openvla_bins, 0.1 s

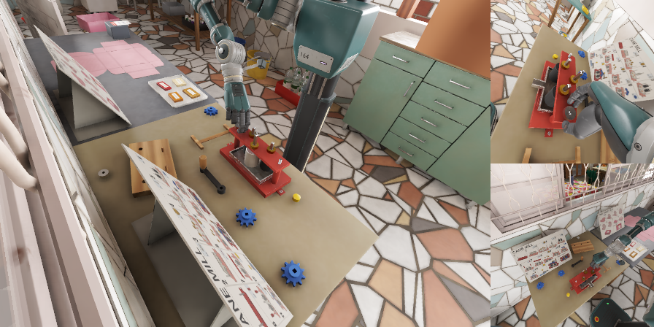R -20 -132 796, -11 70 71, 31 70 -64, 36, tips 15 21 124, 24 72 125, 6 72 125, -10 40 66, -21 39 59. Base. Camera 592, 11 -70 -71

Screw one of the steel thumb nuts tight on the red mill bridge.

127 128 128 130 119 119 97 128 128 128 128 128 128 128 128 128 128 128 128 128 128 128 128 128 128
